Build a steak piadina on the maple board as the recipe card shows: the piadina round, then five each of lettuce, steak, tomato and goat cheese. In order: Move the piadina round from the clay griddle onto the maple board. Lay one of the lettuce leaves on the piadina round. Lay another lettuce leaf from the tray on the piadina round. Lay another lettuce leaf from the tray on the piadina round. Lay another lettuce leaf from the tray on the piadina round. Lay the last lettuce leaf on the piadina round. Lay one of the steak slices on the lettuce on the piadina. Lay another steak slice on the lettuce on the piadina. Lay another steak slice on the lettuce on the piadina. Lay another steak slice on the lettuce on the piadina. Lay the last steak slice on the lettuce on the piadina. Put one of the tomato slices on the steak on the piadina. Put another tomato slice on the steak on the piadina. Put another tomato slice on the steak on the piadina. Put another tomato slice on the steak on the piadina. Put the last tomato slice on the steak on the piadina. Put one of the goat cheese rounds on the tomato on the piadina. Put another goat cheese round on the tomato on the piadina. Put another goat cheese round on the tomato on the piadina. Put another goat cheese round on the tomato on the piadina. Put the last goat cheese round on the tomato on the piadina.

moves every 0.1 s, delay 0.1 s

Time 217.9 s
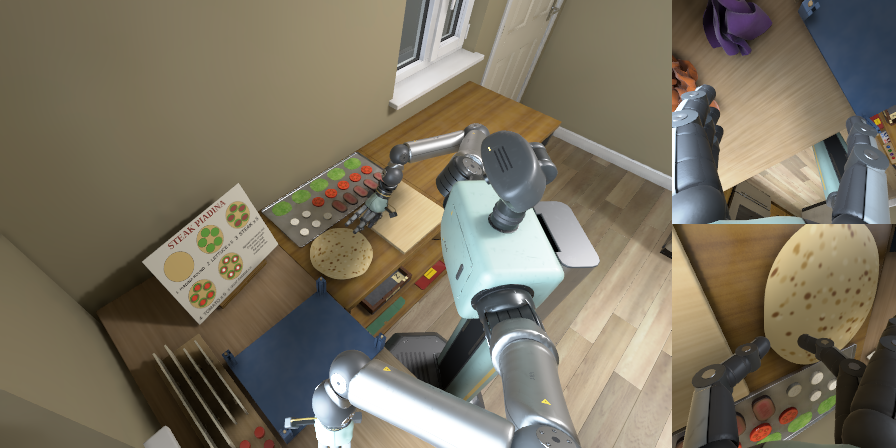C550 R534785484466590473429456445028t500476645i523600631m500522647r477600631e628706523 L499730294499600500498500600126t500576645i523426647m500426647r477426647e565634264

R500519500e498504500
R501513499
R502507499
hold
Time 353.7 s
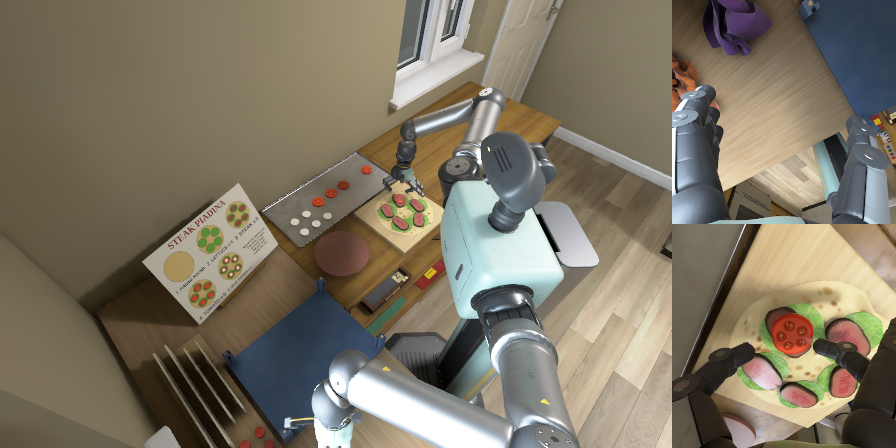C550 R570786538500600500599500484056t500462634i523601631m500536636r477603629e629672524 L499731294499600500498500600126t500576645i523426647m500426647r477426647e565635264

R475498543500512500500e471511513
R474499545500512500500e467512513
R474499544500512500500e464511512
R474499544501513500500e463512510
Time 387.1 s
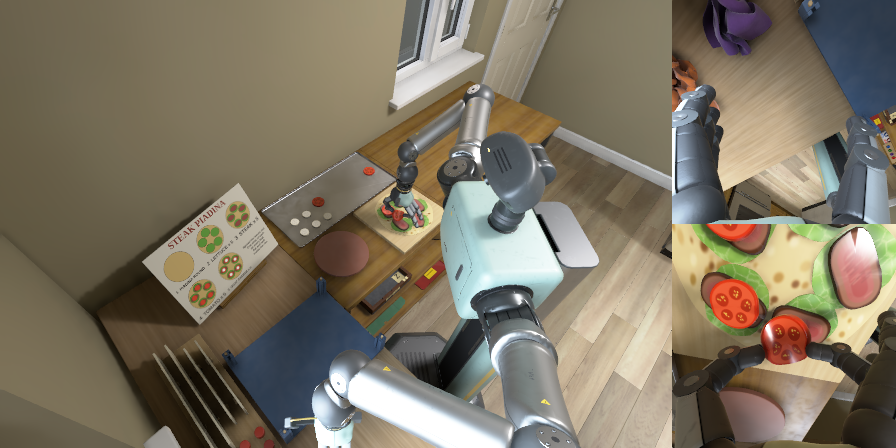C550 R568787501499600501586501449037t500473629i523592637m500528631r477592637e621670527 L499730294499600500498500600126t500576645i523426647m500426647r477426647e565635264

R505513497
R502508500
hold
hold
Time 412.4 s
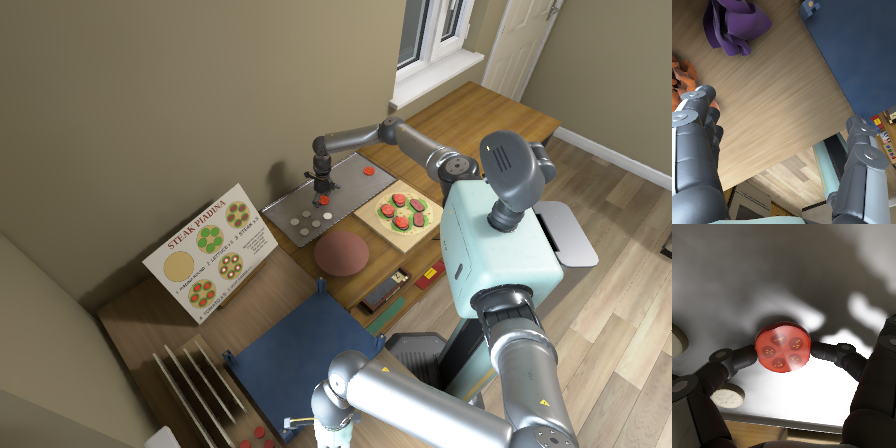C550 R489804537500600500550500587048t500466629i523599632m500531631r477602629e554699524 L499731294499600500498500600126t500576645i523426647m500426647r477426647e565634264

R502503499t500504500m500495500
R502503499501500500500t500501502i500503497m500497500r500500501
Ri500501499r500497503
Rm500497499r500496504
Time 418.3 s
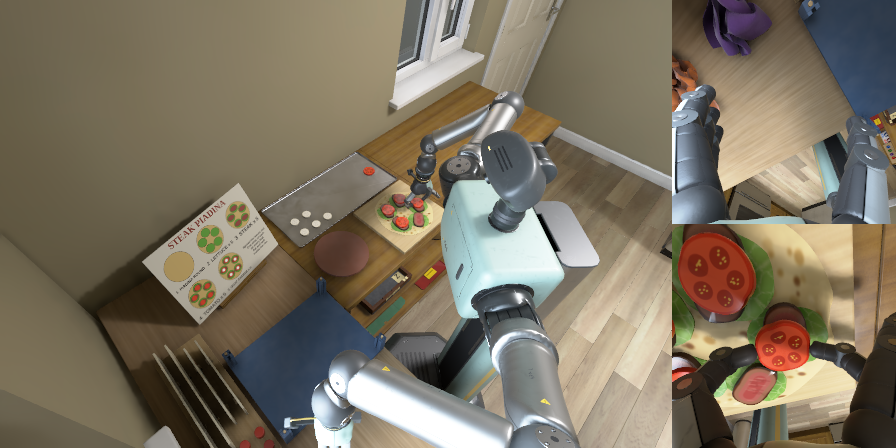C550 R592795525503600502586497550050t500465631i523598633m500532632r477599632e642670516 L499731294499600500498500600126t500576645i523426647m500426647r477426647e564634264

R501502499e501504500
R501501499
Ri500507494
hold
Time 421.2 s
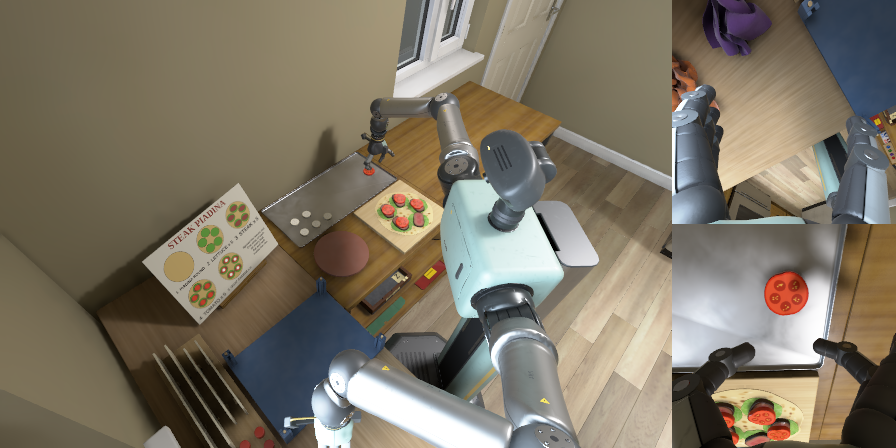C550 R547788580501600500570499572056t500462634i523602629m500536636r477602629e597682533 L499730294499600500498500600126t500576645i523426647m500426647r477426647e564634264

R491525513
R498521505
R502512501
hold
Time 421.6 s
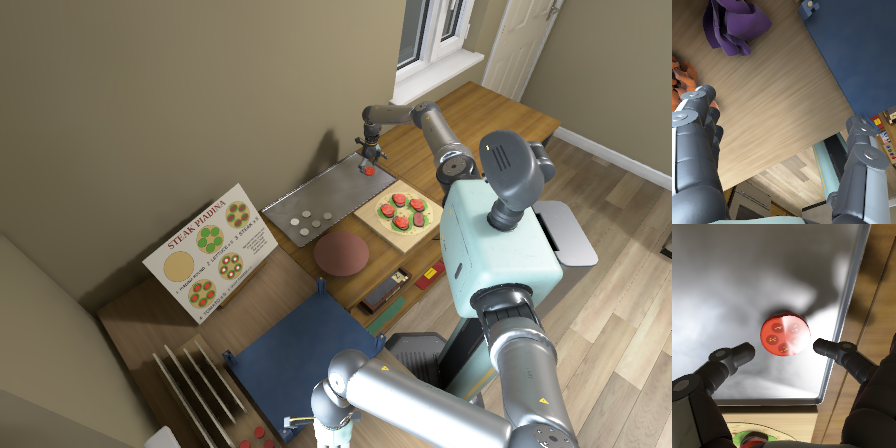C550 R543798586502600500568499574056t500462634i523602629m500536636r477602629e583689533 L499730294499600500498500600126t500576645i523426647m500426647r477426647e565634264

hold
hold
hold
hold
R501505499
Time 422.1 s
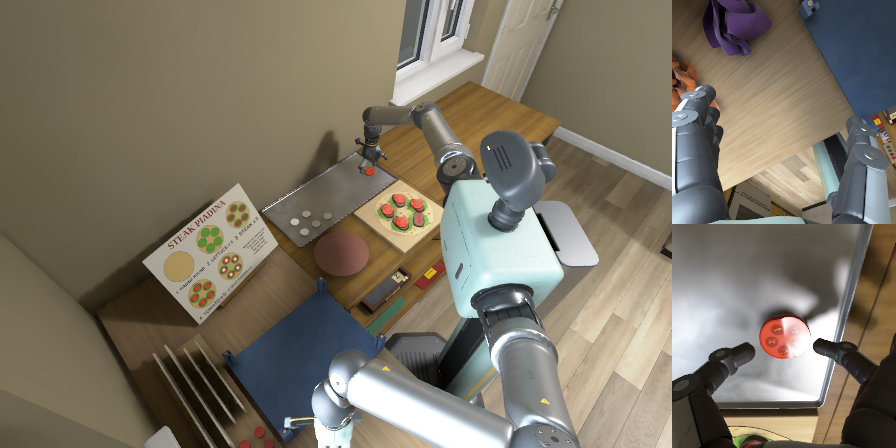C550 R544798586501600501568498574056t500462634i523602629m500536636r477602629e583690533 L499730294499600500498500600126t500576645i523426647m500426647r477426647e565634264

R502512499501500500500
R502512499
R501509499
R501506500
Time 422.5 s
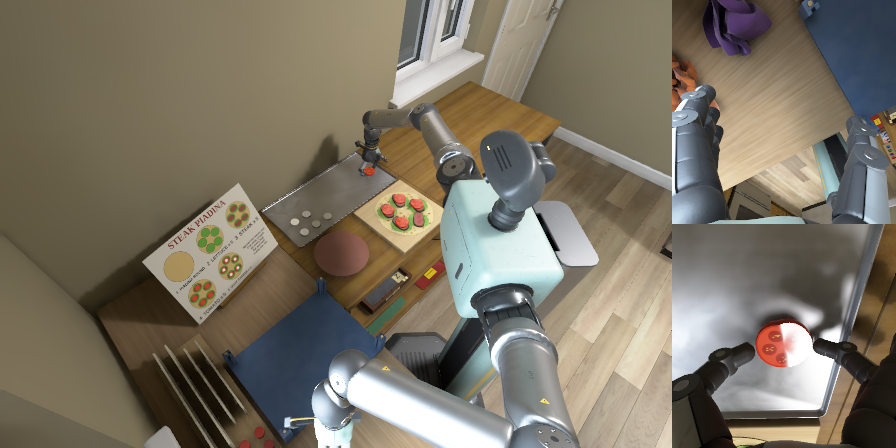C550 R544802586501600501568498574055t500463633i523602629m500536636r477602629e582691533 L499730294499600500498500600126t500576645i523426647m500426647r477426647e565634264

hold
Rt500499502
hold
Rt500501500m500498498
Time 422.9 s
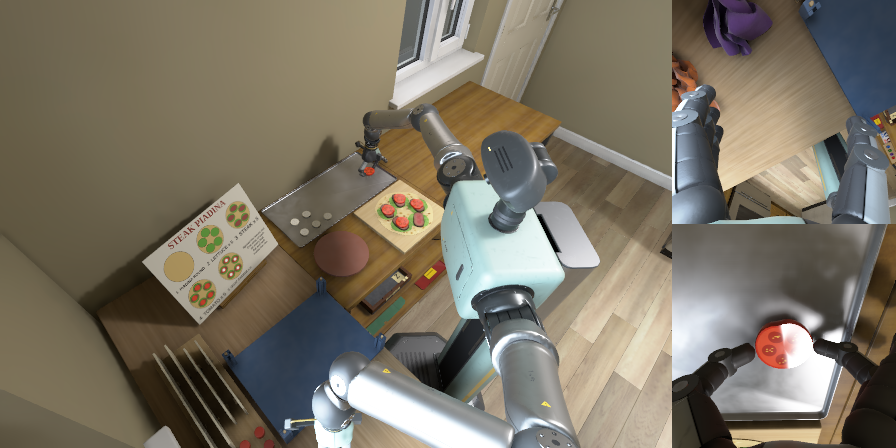C550 R544803585501600501568498574055t500463633i523602629m500536636r477602629e581692533 L499731294499600500498500600126t500576645i523426647m500426647r477426647e564634264

R501507500t500505496m500495495
R501508500
R501508501501500499500t500505498m500495497
R502507500m500494499
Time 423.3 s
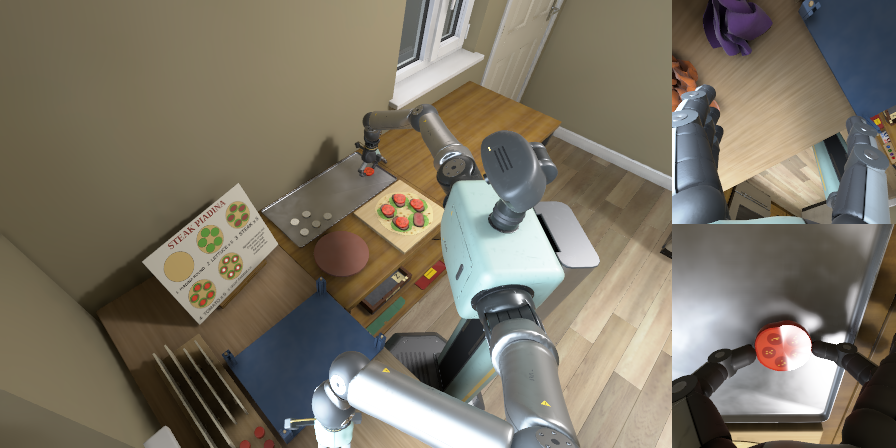C550 R543804585501600501568499574050t500465629i523602629m500533632r477602629e581692533 L499731294499600500498500600126t500576645i523426647m500426647r477426647e564634264

R502507500502500499500t500499504m500499500
R501507500t500501504i500499501m500495500r500500501
Rt500504502i500496503m500491498r500497503
R502507500501499498500t500506502i500494505m500488497r500494505
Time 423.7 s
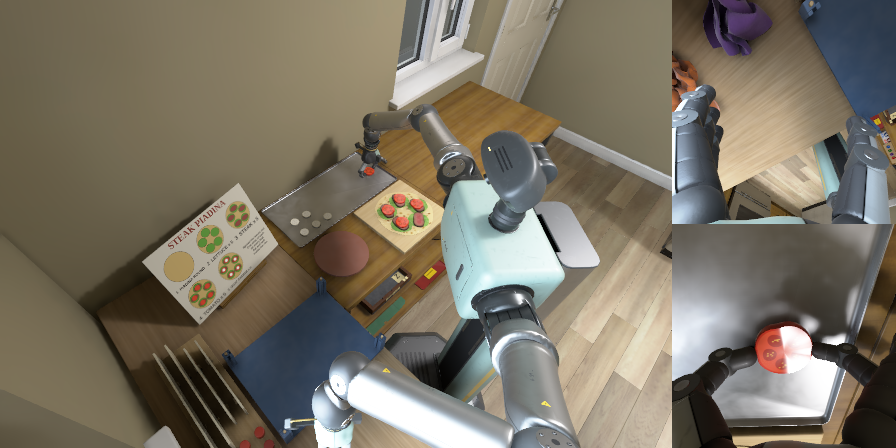C550 R543804585501600503568497573049t500466628i523602629m500533630r477603629e581692533 L499731294499600500498500600126t500576645i523426647m500426647r477426647e564634264

R502505500t500506501i500494505m500487497r500494505
R502502501t500506499i500494505r500494505
R503500501501500498500t500506499i500494505m500489497r500494505
R503498501t500507499i500493504r500493505
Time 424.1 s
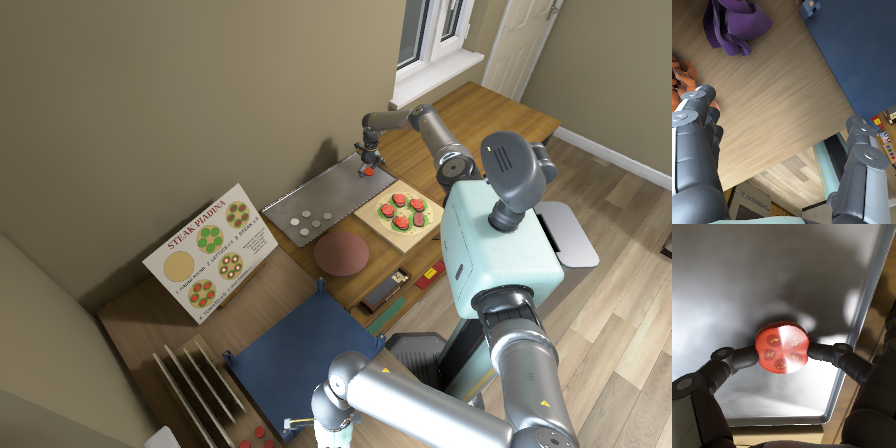C550 R543804585502600503567497574043t500467628i523596634m500528630r477597634e581692533 L499731294499600500498500600126t500576645i523426647m500426647r477426647e564634264

R502496500i500493504m500490497r500493504
R501495499t500507499i500493504m500490497r500493504
R501496499501500500500i500493504r500493504
Rt500507498i500494503m500490497r500493504
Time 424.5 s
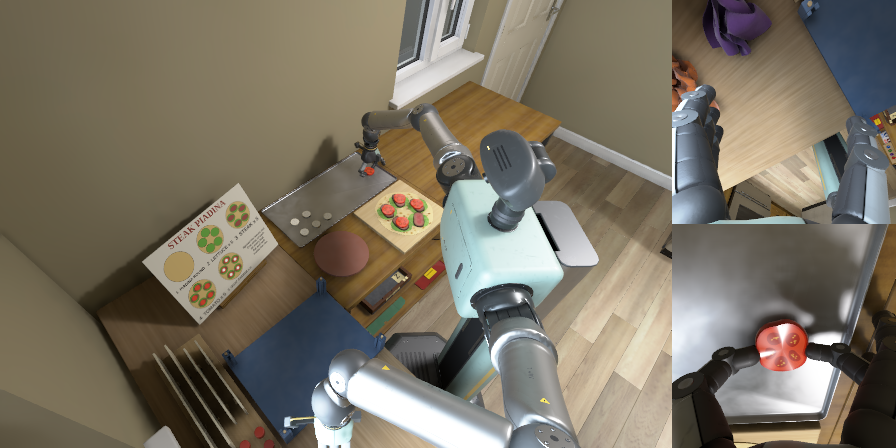C550 R544803586503600503567495574041t500468628i523588640m500527630r477588640e582691533 L499730294499600500498500600126t500576645i523426647m500426647r477426647e565634264

Ri500494503r500493504
Ri500495503r500494503
Rm500490497
R501499499i500497502
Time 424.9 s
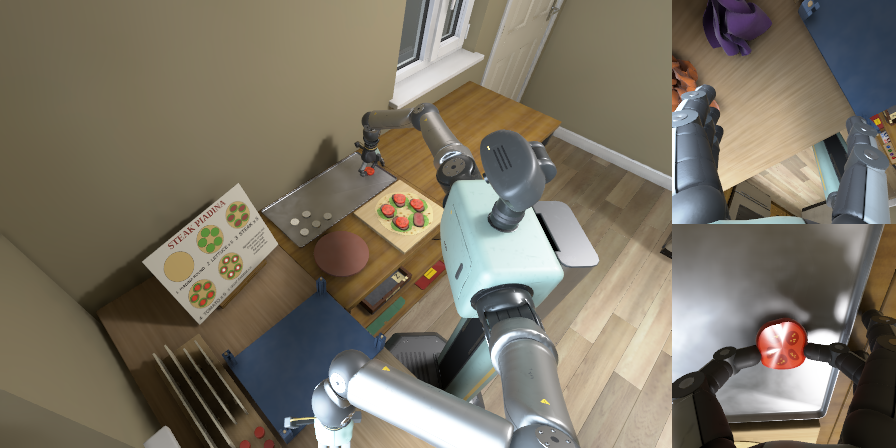C550 R544803586503600504567495574039t500470628i523580644m500526630r477580644e582691533 L499730294499600500498500600126t500576645i523426647m500426647r477426647e565634264

Rt500506499i500498501
Rm500492498
Rm500491498
Rt500508498m500489496
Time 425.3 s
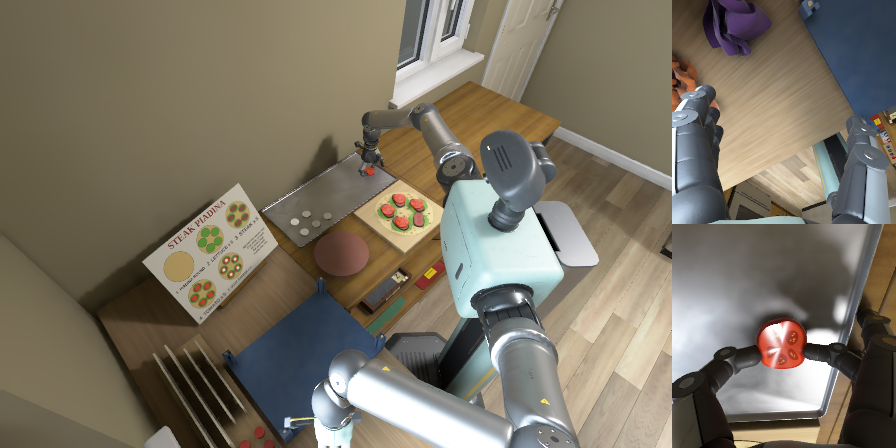C550 R544802586503600504567495574037t500470628i523578645m500525630r477579645e582691533 L499730294499600500498500600126t500576645i523426647m500426647r477426647e565634264

Rm500488496
Rt500508498r500499500
Rt500508498
Rm500489496
hold
Rm500488496
Rt500507498
R501501499
Rt500508498
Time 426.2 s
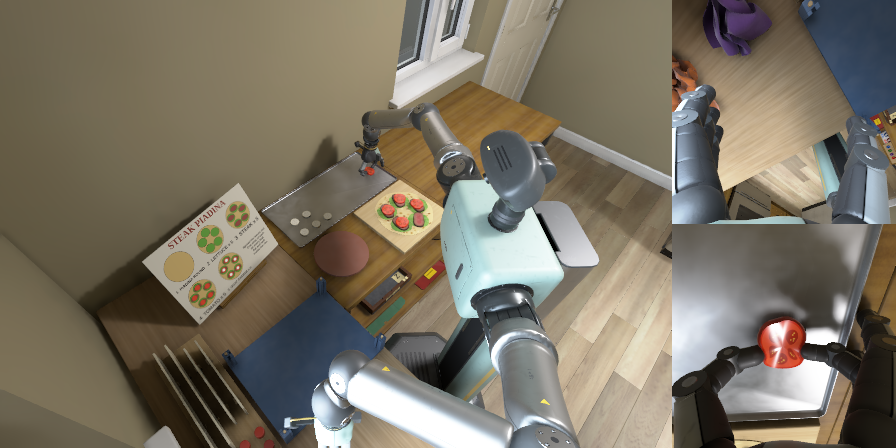C550 R544802586503600504567495574032t500472628i523578645m500523629r477577645e582691533 L499730294499600500498500600126t500576645i523426647m500426647r477426647e564634264

hold
Rm500489496
hold
R501501499t500505498i500507497m500492497r500507497
R501500499t500502500i500516491m500498500r500517491
R501500499499500501500t500500501i500517490m500502501r500519489
R501500500i500517488m500502501r500515490
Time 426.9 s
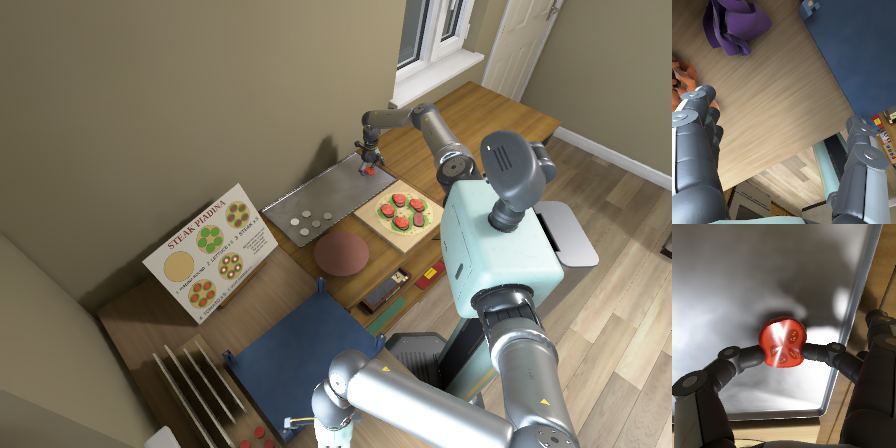C550 R544802585503600504567495574034t500473629i523588640m500525630r477589640e582691533 L499731294499600500498500600126t500576645i523426647m500426647r477426647e564634264

R502499500t500501500i500512491r500509493
Rr500506495
Rt500502499r500504496
R501499499m500497499
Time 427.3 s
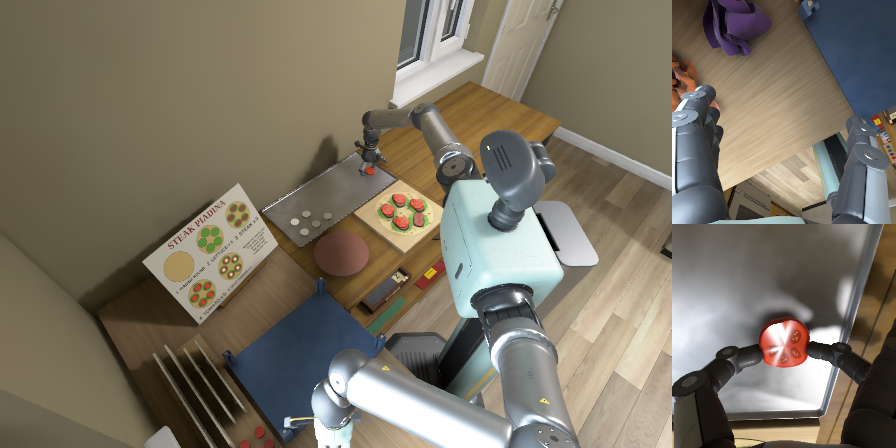C550 R544802586502600503567496574040t500471630i523602630m500528632r477601631e582691533 L499730294499600500498500600126t500576645i523426647m500426647r477426647e565634264

Rt500504499i500499501m500495498r500499500
R501498499499500501500i500497503r500499501
R501497499i500496503m500496498r500499501
R501497500499500501500i500496503
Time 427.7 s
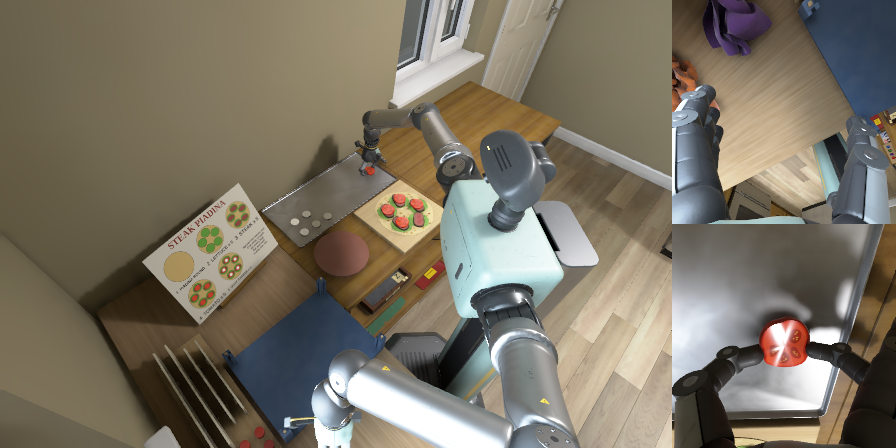C550 R544802586502600502567497574038t500472629i523601631m500528631r477597634e583691533 L499730294499600500498500600126t500576645i523426647m500426647r477426647e565634264

R501497499498500502500i500497502
R501498499498500502500i500495504r500499500
R502497500498500502500i500495504
R501497499498500502500r500499500
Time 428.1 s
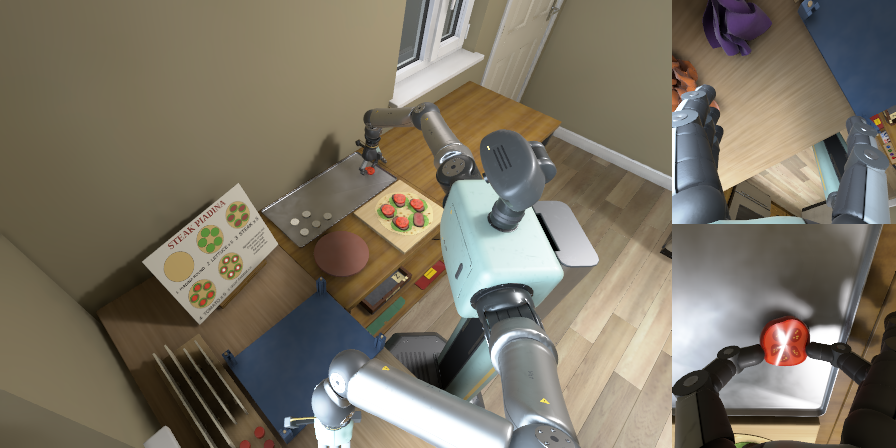C550 R544801586499600500567501574038t500472630i523595635m500528631r477596634e583691533 L499730294499600500498500600126t500576645i523426647m500426647r477426647e565634264

R501496499r500496503
R501495499499500501500
R501494499
R501493499
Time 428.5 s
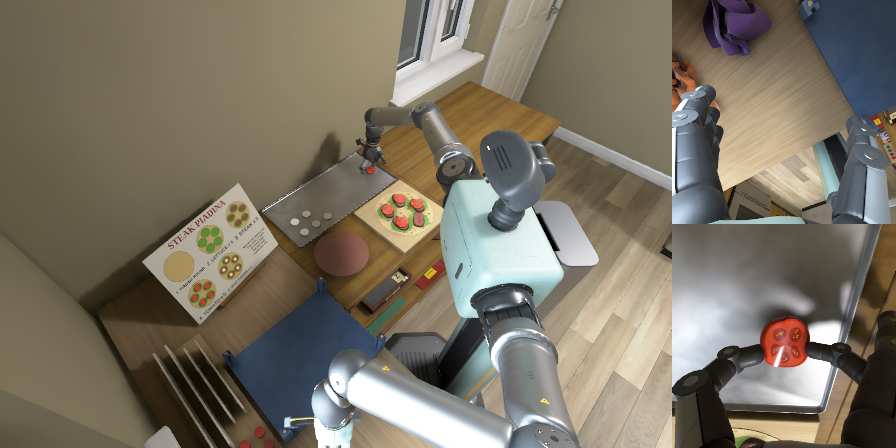C550 R544800586498600498567504574038t500472630i523592637m500528631r477593637e583690533 L499730294499600500498500600126t500576645i523426647m500426647r477426647e565634264

R501490499
R501485499
R502480497500501500500
R508474489500504500500
